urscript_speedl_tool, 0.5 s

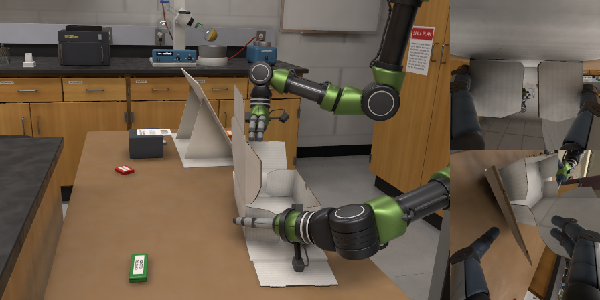R 97 352 1180, -10 57 -82, -10 -82 -56, 85, tips 0 -52 145, 12 50 146, -12 50 147. L 136 428 877, -9 40 91, -100 -6 -8, 126, tips 0 98 131, 12 -88 140, -12 -93 136. Base. Camera 464, 1 29 96, 100 -3 0

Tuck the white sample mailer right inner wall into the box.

speedl(in_tool([0.001, 0.005, 0.009, 0.00, 0.02, 0.00]), a=5) # right
rq_move(83) # right
set_thumb([0.000, 0.000, 0.000]) # right
set_index([0.000, 0.000, 0.000]) # right
set_middle([0.000, 0.000, 0.000]) # right
speedl(in_tool([0.000, 0.000, 0.000, 0.00, 0.00, 0.00]), a=5) # left
rq_move(0) # left
set_thumb([0.000, 0.000, 0.000]) # left
set_index([0.000, 0.000, 0.000]) # left
set_middle([0.000, 0.000, 0.000]) # left
set_base([0.000, 0.000, 0.000])
